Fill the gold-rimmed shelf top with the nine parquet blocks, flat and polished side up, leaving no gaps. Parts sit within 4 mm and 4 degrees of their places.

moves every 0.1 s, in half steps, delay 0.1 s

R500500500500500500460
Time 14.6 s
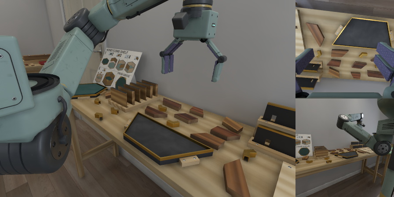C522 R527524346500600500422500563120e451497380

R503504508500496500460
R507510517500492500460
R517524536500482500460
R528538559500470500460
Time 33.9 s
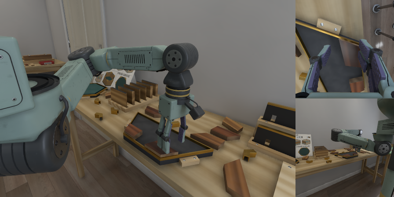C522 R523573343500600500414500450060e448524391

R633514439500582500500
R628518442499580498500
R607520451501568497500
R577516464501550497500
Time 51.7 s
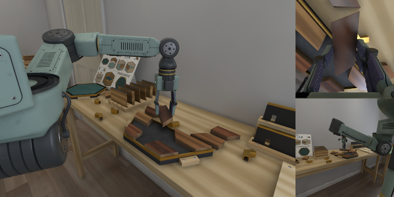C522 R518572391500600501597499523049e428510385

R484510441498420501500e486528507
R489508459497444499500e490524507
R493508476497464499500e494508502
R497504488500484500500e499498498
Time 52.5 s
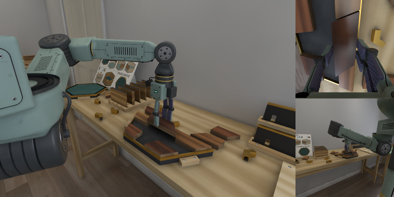C522 R515574379500600500571500571049e425514385

R502508503499500498500
R502512503
R501516502
R501518502
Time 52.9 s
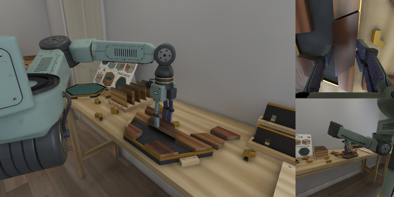C522 R515576380501600499571500571049e424515386

R499518503
R501514504
R502510506
R502506503
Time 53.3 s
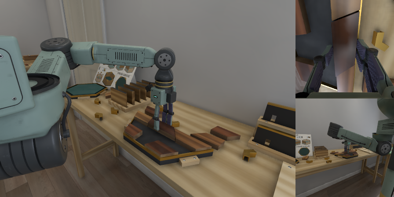C522 R515580380501600499571500571049e425517386

R501504502
hold
hold
hold
R501500502500500500511
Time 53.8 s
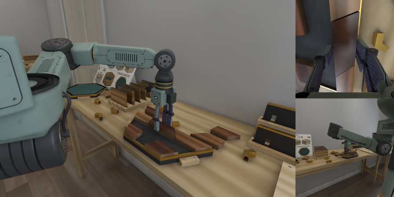C522 R515580380501600499570500571049e425517386

hold
hold
hold
R499496498
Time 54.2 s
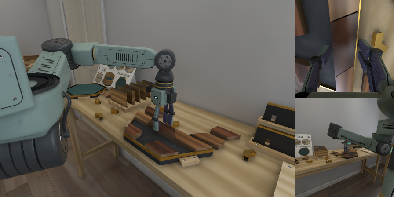C522 R516580381500600499570500571060e425517386

R500486500
R495474503500502500500
R484466508500506500500
R462470519500514500500
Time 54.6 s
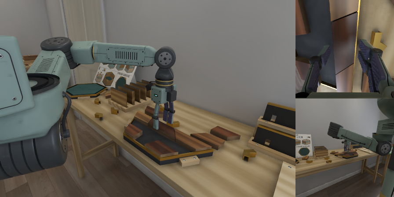C522 R515578381501600499571500571060e425516386

R439482534500524500500
R413492550500532500500
R396498561500540500500e408536468
R387500569500544500500e406542462
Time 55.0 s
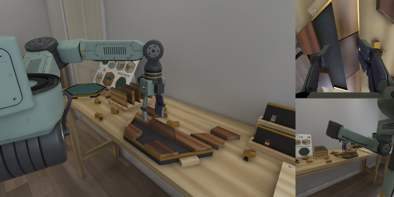C522 R503573388501600499581500558060e412517382

R382502575501546502500e413540457
R381500578501548502500e425536457
R382500580501548502500e438526458
R385500583501546502500e447496454
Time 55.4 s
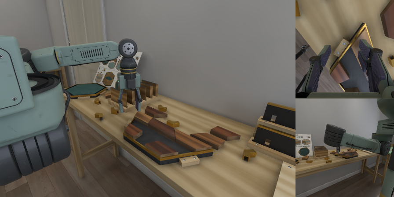C522 R479573403501600499596499529060e394526373

R388500584501546502500e461488461
R390500587501548502500e472504473
R392500590501548502500
R397500597501546502500
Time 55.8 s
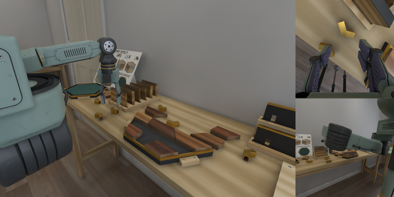C522 R455573421501600499600499495060e385527365

R406500600503546501500
R419502613503548501500
R439500624504548502500
R474502629504546502500
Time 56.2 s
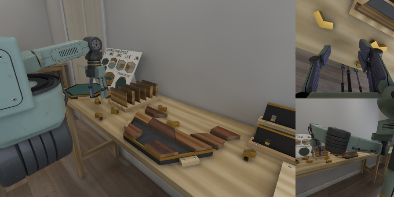C522 R435573442502600499592498462060e386529367

R517506624504544502500
R545512612504540502500
R559516598504536502500
R558518574504530502500
